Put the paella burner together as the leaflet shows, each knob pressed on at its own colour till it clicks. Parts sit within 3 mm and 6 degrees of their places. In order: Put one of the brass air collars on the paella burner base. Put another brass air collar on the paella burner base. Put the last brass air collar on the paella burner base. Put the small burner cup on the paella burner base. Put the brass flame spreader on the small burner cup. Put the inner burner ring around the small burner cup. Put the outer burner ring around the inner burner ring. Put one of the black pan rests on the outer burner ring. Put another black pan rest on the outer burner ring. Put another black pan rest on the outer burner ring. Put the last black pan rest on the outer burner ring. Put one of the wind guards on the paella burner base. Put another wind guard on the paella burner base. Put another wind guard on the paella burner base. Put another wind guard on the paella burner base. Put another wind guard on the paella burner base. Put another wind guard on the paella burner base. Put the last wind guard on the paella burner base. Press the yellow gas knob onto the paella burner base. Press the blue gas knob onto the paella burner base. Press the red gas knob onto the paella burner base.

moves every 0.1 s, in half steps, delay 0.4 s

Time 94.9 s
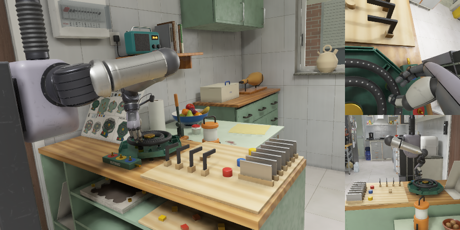C512 R463578509507592538498538408025t512519605i520556605m505559606r492534556e496504459

R553484453488564497500
R559486447486570499500
R563488446486572501500
R565492444486574503500e528506434
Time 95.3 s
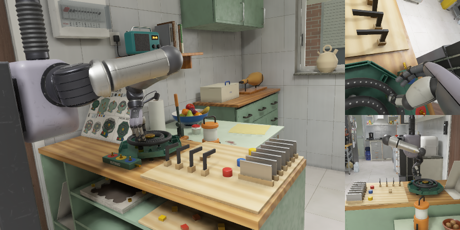C512 R468575505515593533481535408025t513520605i520558606m505559606r492534556e499503455

R567494444486574503500e526508432
R567496444486574505500e525514428
R567496444487574507500
R567498444489572507500
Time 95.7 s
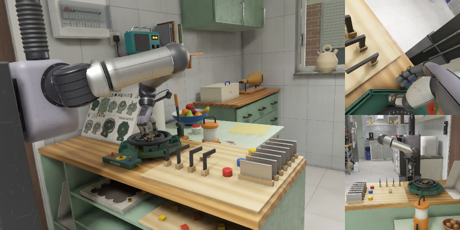C512 R479573496525595517446529421025t513520605i520558606m505559606r492534556e503502446

R567498444489572509500
R567498444489572509500
R569498444491574511500
R570498442491574511500
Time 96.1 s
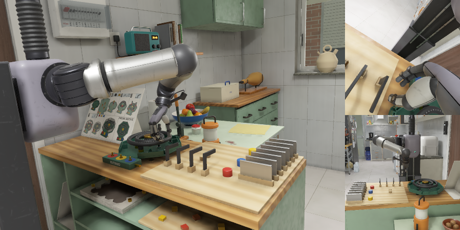C512 R491573486526597498416521449025t513520605i520558606m505559606r492534556e508504434

R570498442493572511500
R570500442495572512500
R570500440495572512500
R570498440497572514500
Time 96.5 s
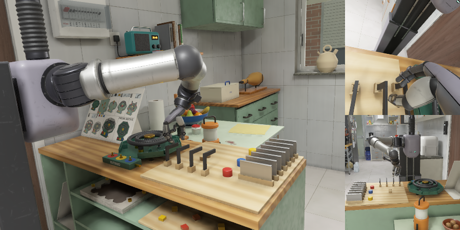C512 R503573476516597483402514488025t513520605i520558606m505559606r492534556e510505421

R570498440499570514500e490520437
R561498447501562512500e489518445
R548500458501548508500e490516457
R531498473499532506500
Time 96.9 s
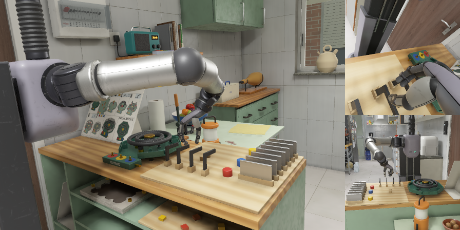C512 R514573466500597477405507530025t513520605i520558606m505559606r492534556e509508409

hold
R504498496
R500500500500502500500
R498500500
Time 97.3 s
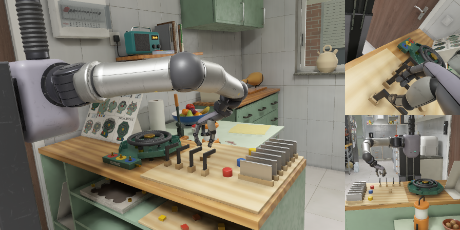C512 R524573457485597479420501560025t513520605i520558606m505559606r492534556e508510399

hold
hold
R498506504500502498500
R499514506
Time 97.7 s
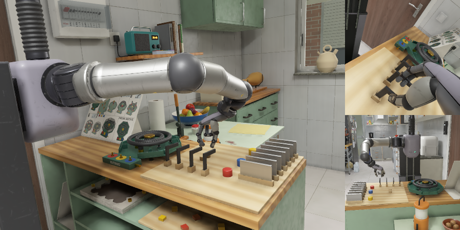C512 R525573456483597480423500564025t513520605i520558606m505559606r492534556e507511398

R499528506
R499534506500502500500
R500534504
R498530502
R498518500
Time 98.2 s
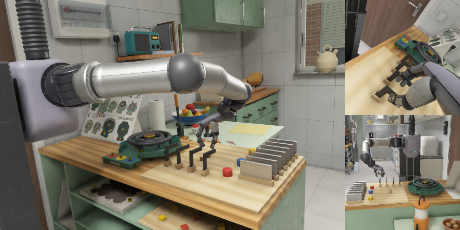C512 R525574457484597480424500565025t513520605i520558606m505559606r492534556e507511398

hold
hold
hold
Rt500506500i500495500m500495500
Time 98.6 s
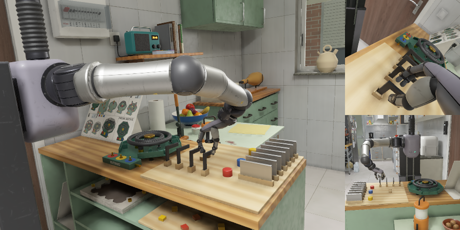C512 R526580457483597480424500565025t513520605i520558606m505559606r492534556e508513400

Ri500494500m500494500
Rt500506500i500494500m500494500
Rt500506500i500493500m500494500
Rt500506500i500494500m500494500
Rt500506500i500493500m500494500
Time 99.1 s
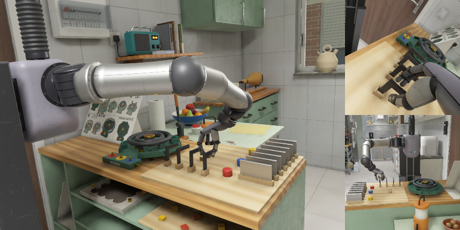C512 R526581457483597480424500565024t513521605i520557606m505558606r492534556e508513400

Rt500506499i500493499m500494499
Rt500503499i500496499m500494499
Rt500506498i499496499m500498499
Rt501512496i498495498m499497498r500500498
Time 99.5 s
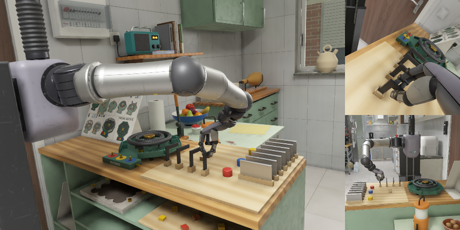C512 R526581457483597480424500565008t513529605i520549606m505550606r492534556e508513400

Rt502517494i498493497m499495497
Ri498492497m499494497r500500497
R498496502t502516494m500493497
R498478502r500500498
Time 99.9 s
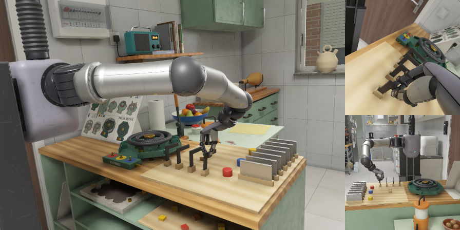C512 R526581457483597480424500565003t513530605i521545606m506546606r492534556e508513400

R496454502i497491496r500500498
R493422507500504500500
R487402515500512500500r500500498
R477402534500524500500
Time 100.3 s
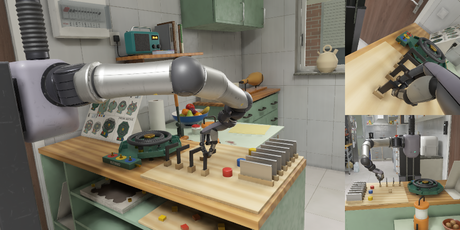C512 R526581457483597480424500565001t513532605i521545606m505546605r492534553e508513400

R467414551500536500500i498492497m499493496r500501498
R460432567500544498500
R457446572502550498500
R455460574502552498500r500501498
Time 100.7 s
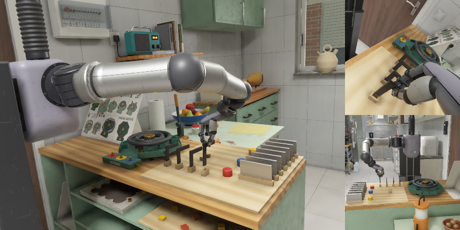C512 R525571458483597481426500567001t512532605i520545606m506546606r492534551e507510398

R455468572502552500500
R455474570502550500500
R458480568502548500500e500498500
R460484565500544498500
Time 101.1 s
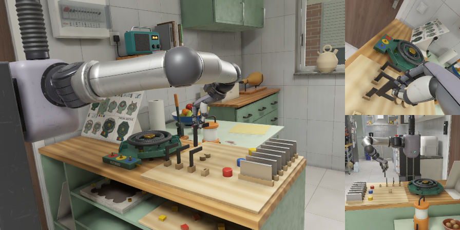C512 R519558468480597485443501582001t513532605i520545606m505546605r492535549e506507394

R460488561500542498500
R463488557502540498500
R463490555502538500500
R467494551502536500500
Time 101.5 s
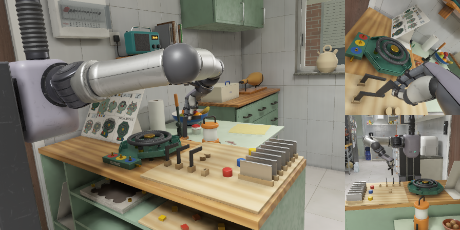C512 R512554480477597492470501595001t513532605i520545606m505546605r492535547e505506393

R467496549500534500500
R470496545500532500500
R470496543500530500500
R472496542502530498500
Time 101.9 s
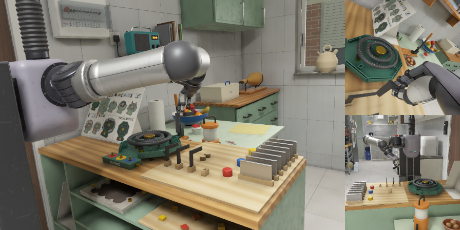C512 R506552490477597498493501600001t513532605i520545606m505546605r492535547e506504396

R472498542500530498500
R474498540500528498500
R474498540500528500500e502482540
R474498540500528500500e500480540
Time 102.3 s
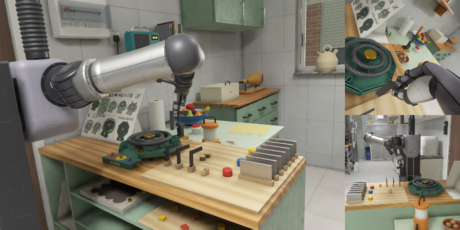C512 R501552498477597502512501599001t513532605i520545606m505546605r492535547e507500400

R474498540500528500500
R472498542500528498500
R472498542500528498500
R470498543500530498500
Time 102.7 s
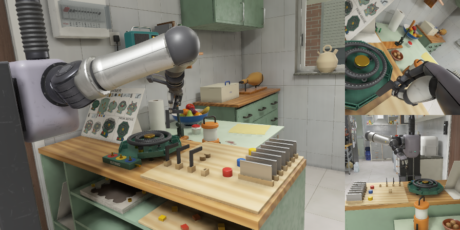C512 R497552505479598506529501596001t513532605i520545606m505546605r492535547e507495407

R470500545500532500500
R467500551500536500500
R465500555500538500500
R460502563500542498500e477484594
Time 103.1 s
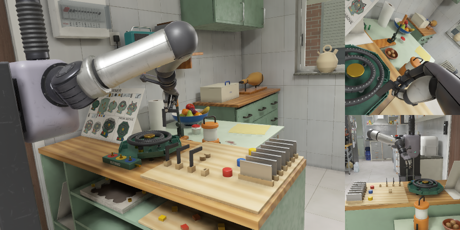C512 R493552512480598509544501590001t513532605i520545606m505546605r492535547e506491415

R456506568500548498500
R449510578500554498500
R444514587500560500500
R441522593498564500500
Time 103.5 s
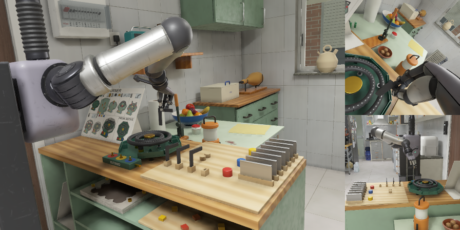C512 R488552520482598512561501579001t513532605i520545606m505546605r492535547e504487427

R439530595498564500500e411526640
R442536587500560498500e408542628
R447542577500554498500e412554608
R458544558500544498500
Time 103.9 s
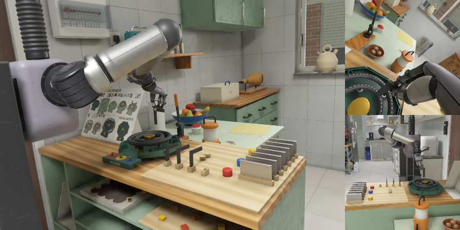C512 R481554533487598516582501558001t513532605i520545606m505546605r492535547e497485447

R468544543500532500500
R479546526500520500500
R489544515
R495532506
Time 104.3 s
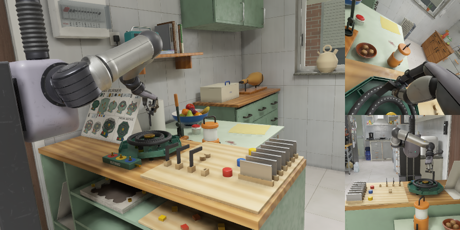C512 R471560548494598518597501525001t513532605i520545606m505546605r492535547e482491469

hold
hold
hold
hold
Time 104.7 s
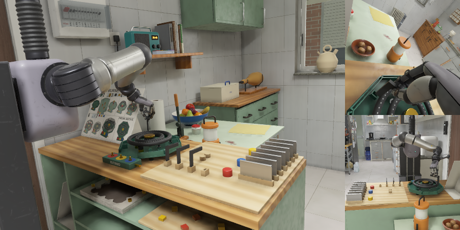C512 R467568554496598518599502510001t513532605i520545606m505546605r492535547e473498478

R498498498500504498500
R500500500501508494500
R500502500501508494500
R500506500
R500508498
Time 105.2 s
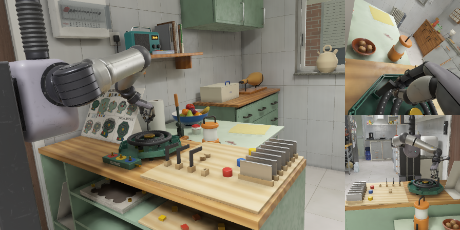C512 R467570554497598519599501510001t513532605i520545606m505546605r492535547e473500478

R500510498
R498512498
R498512500
R498510500
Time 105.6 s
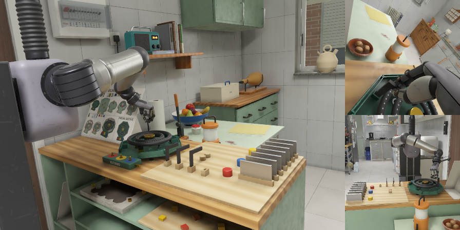C512 R468571555500598519600499507001t513532605i520545606m505546605r492535547e471500479

R498510500
R498510498
R498512498
R498512498
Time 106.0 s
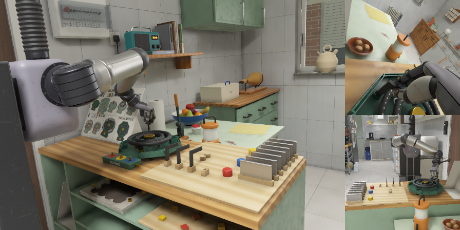C512 R468573554500598519600499506001t513532605i520545606m505546605r492535547e471501480

R498512498
R500508500
hold
hold
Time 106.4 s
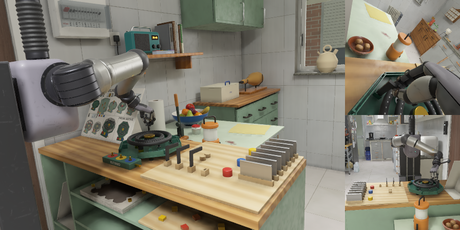C512 R468575555500598519600499506001t513532605i520545606m505546605r492535547e470503480

hold
R498498498t502512496i499494498m499495498r500501500
R498496498t501504499i500498499m500498499r500501500
Rt500499500i500501500m500501500r500499500
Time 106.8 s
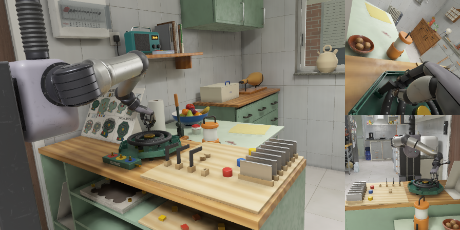C512 R468577555500598519600499506001t513532605i520545606m505546605r492535547e470504480

R498494500t500498500i500502500m500502500r500499500
R498490500t500497500i500503500m500503500e504502498
R498484498t500496500i500504500m500504500
R501472494500502498500t500494500i499508500m500507500r500499504
R505460484500504498500m500505500
R518454457498510500500r500499505
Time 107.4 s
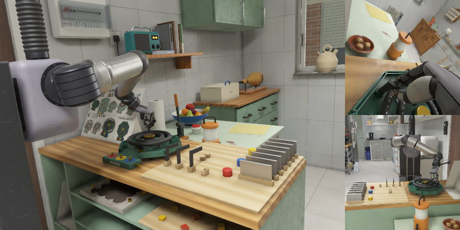C512 R468576554500598519600499506005t513530605i521547606m505547606r492535547e470503480

R535456427496518502500t500499500i500501500r500500505
R550462396494526501500r500500504e563452444
R559468379492530501500e571456432
R562476371492532501500e571462426
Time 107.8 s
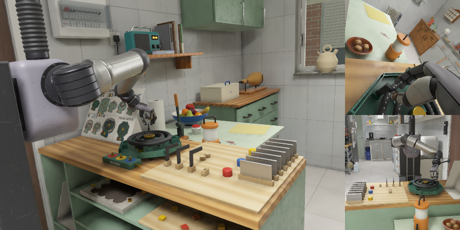C512 R468573554501598519600498505016t512525605i520554606m505554606r492534550e471501479

R564482367492532501500r500500501e565464422
R564488367490532501500e562470417
R565492365490534503500e558476413
R565498365490534503500e557484409
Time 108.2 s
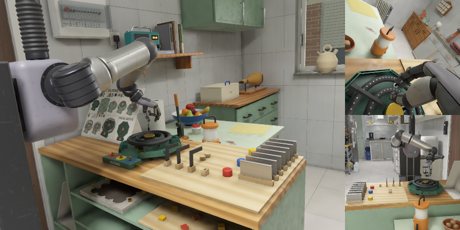C512 R476566539502599517600499493018t512524605i520555606m505554606r492534555e481493471

R565500365492534503500e553488402
R565504365492532503500e547494400
R565508365491532505500e542500397
R563514367491532505500e538506393
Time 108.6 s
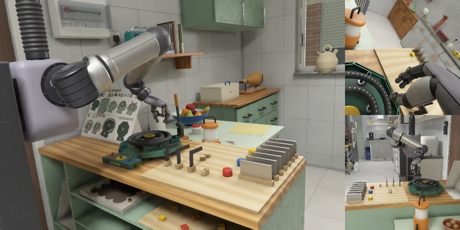C512 R487564517504599512597499475018t512524605i520555606m505554606r492534556e492488457

R562518369491534505500e532512392
R560524375492532503500e528522394
R555530385494530503500
R543534410494522503500
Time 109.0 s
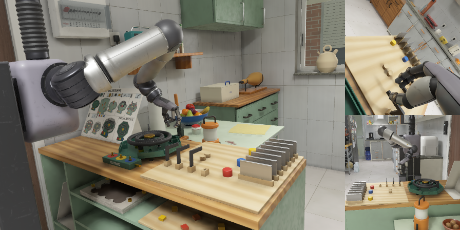C512 R499564495504600507590500457018t512524605i520555606m505554606r492534556e500486440

R528536436496516504500
R513526467
R505514486498504500500
hold
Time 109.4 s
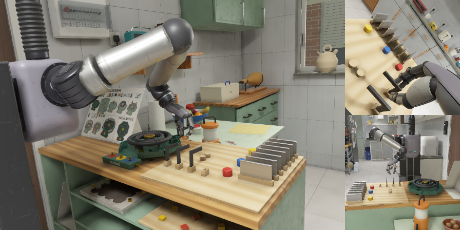C512 R509568473501600502581500441018t512524605i520555606m505554606r492534556e506489422

hold
hold
R502506504
R505514509
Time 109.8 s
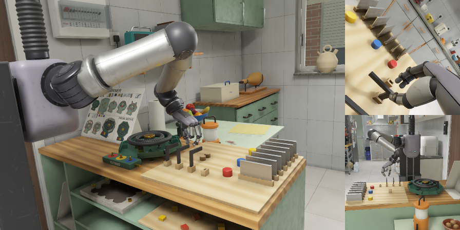C512 R513573465500600500577500436018t512524605i520555606m505554606r492534556e507492416

R505526509
R503534506
R500536502
R500530500
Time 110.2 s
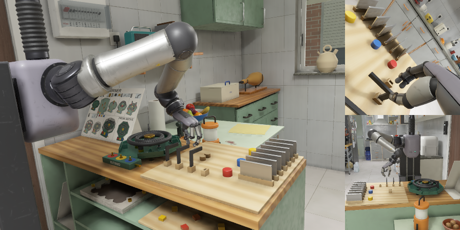C512 R514574465500600500577500436018t512524605i520555606m505554606r492534556e507492416

R498520500
R498508502500500500500
hold
hold
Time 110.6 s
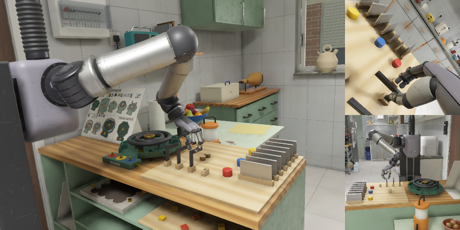C512 R515579466500600500576500436018t512524605i520555606m505554606r492534556e507494420

hold
hold
Rt500507500i500493500m500494500
hold
Ri500492499m500494499
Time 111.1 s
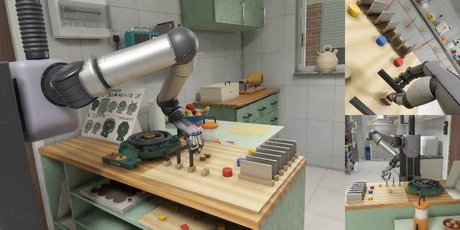C512 R515581466500600500576500436018t512524605i520555606m505554606r492534556e507495421

Rt500506499i500492499m500494499
Rt500506500m500495500
Rt500501499i500499499m500495500
Rt500505498i499497499m500499499
R498500500t501511496i498495498m500498498r500500498
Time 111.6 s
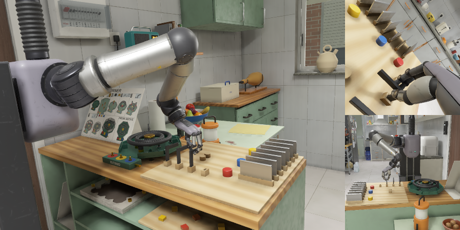C512 R515581466500600500576500436005t513530605i520547606m505548605r492534556e507495421

Rt502517494i498493498m499496497
Ri498492497m499494497r500500497
R498488500
R498470500r500500498e497492486
